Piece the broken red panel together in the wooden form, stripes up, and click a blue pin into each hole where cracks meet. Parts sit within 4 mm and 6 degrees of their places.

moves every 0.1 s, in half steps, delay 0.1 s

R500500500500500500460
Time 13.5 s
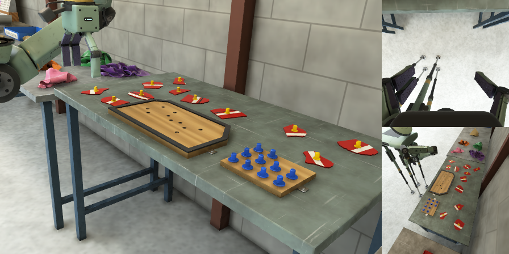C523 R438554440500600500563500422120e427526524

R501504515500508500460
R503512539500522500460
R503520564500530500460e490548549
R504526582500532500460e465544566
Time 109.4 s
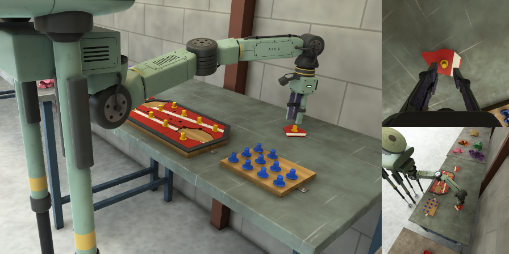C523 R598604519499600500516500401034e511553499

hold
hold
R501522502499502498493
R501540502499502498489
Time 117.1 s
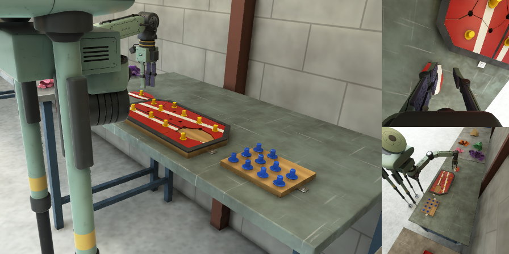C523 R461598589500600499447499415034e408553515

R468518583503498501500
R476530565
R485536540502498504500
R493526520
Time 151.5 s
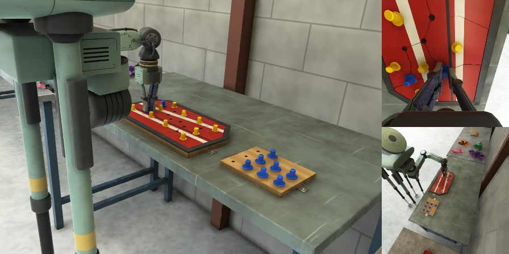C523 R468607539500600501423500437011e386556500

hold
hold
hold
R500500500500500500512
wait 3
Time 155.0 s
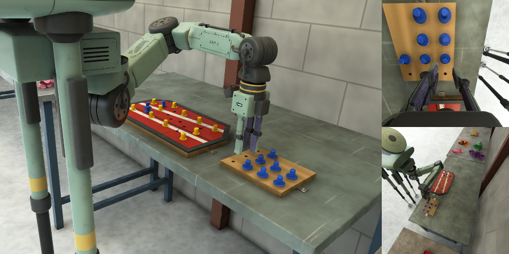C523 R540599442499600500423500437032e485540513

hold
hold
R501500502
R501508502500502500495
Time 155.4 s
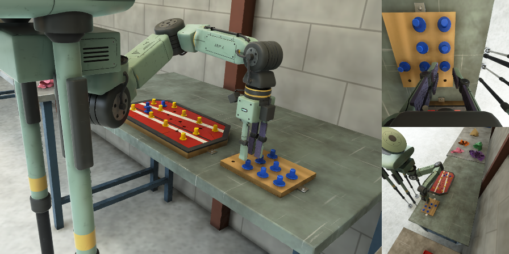C523 R542601440500600500423500437032e488541512

R501524502
R500536500500500500492e503508501
R500530500
R500518500500500500476
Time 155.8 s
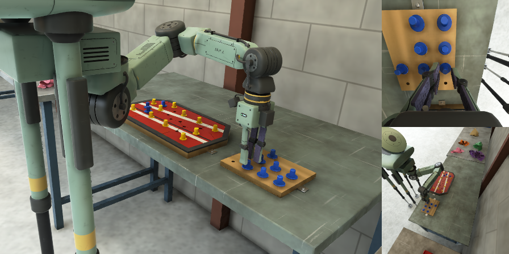C523 R542605440500600500422500437024e488542512

hold
R500500500
hold
hold
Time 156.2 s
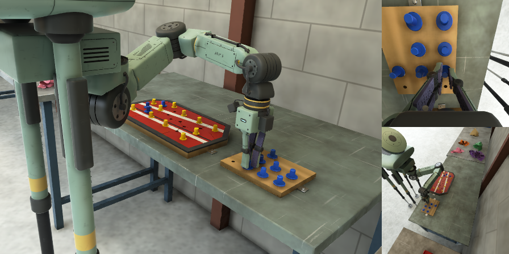C523 R542607440500600500422500437012e488543512

hold
R500474500
R497446504
R487438527
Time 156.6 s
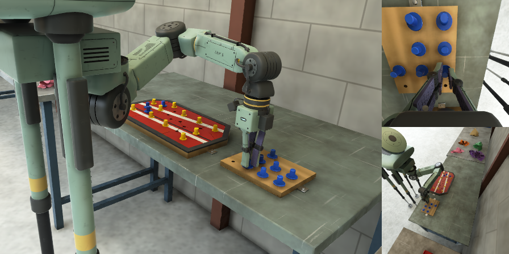C523 R542605440500600500422500437011e488542512

R475446555e439484522
R463466579e414500535
R455486593e403516539
R453498598e401526535
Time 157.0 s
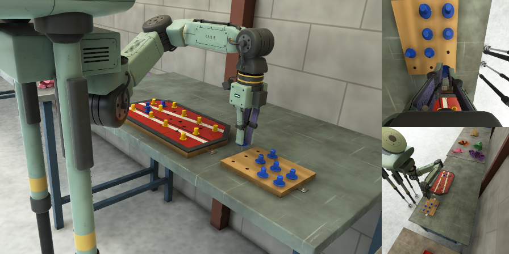C523 R537594450500600500422500437011e476540517

R452500601e398528530
R454502595e403530523
R453502598e404532516
R455500597e409530508
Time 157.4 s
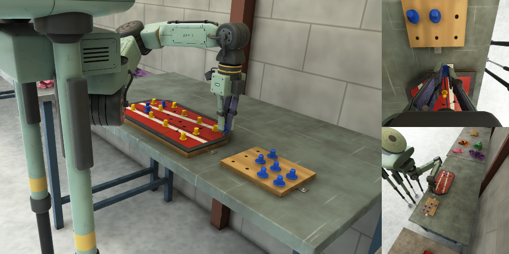C523 R527594472500600499422500437011e454546523

R452500601e402508496
R452500596e407490487
R453500598e417500486
R454502600e422496481
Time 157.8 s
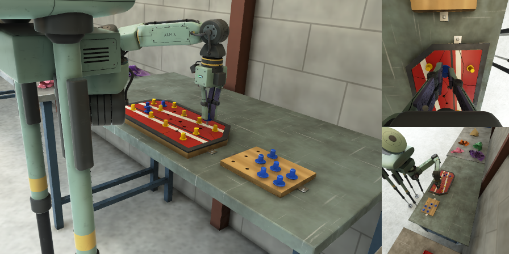C523 R517594492500600500422500437011e433549523

R454502600e428486476
R454498595e438494479
R453498598e448512485
R451500599e456512485
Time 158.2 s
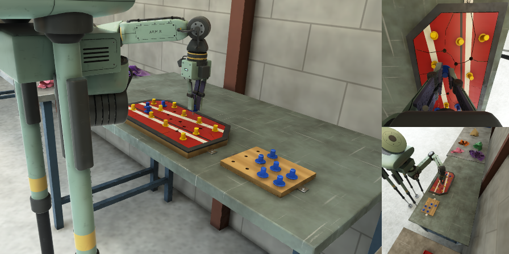C523 R507594513500600500422500437011e418549518

R454502595e462486480
R456508592e470484482
R462516584e476504490
R474532557e485518497
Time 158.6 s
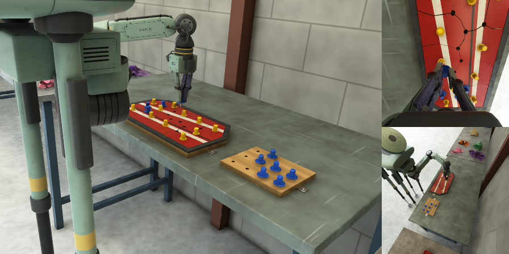C523 R496595534500600499422500437011e409548515

R485542531e491520500
R497528511
R501510502
hold
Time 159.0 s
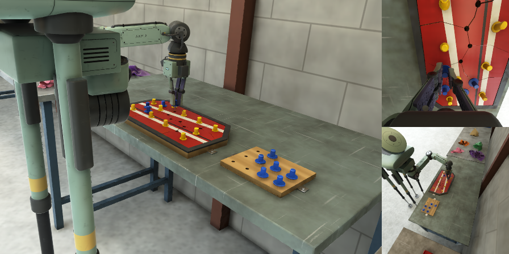C523 R492601543500600500422500437011e407552515

hold
R500508500
R500516500
R500522500
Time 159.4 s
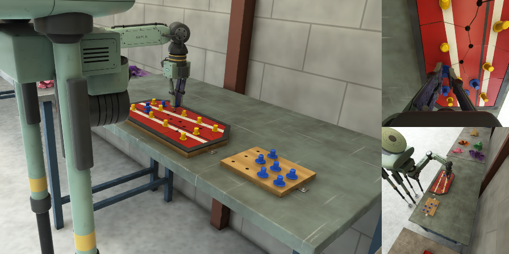C523 R492603543500600500422500437011e407553515

R500522500
R500522500
R500526500
R500526500
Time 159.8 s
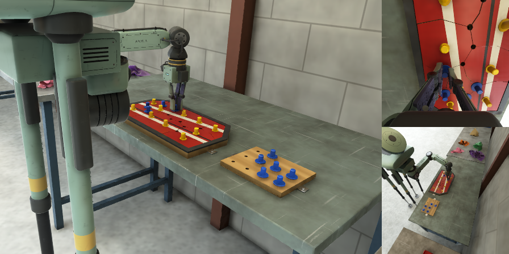C523 R492606543500600500422500437011e407555515

R500532500
hold
hold
R500510500
R500498500e499492498
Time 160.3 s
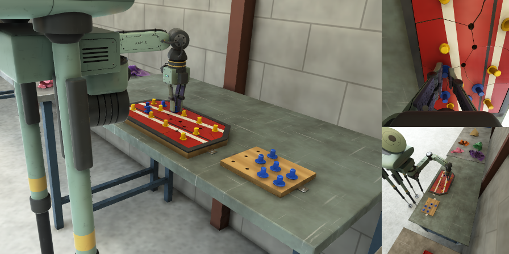C523 R492607543500600501422501437011e407556515

R500494500
hold
hold
R500500500
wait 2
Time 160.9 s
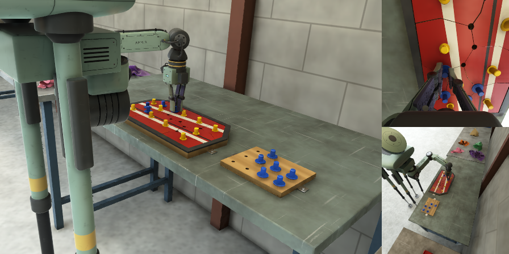C523 R492607543500600500422500437011e407555515

hold
R500500500500500500512
hold
hold
hold
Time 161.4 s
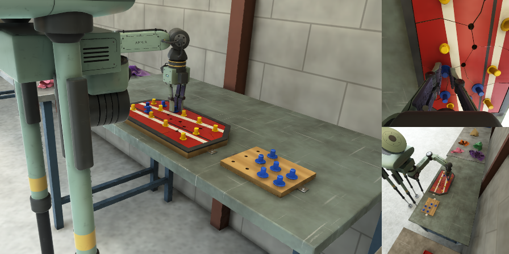C523 R492607543500600500422500437021e407555515

R501490497
R504464495
R513448482500498500509
R532460453e520472503
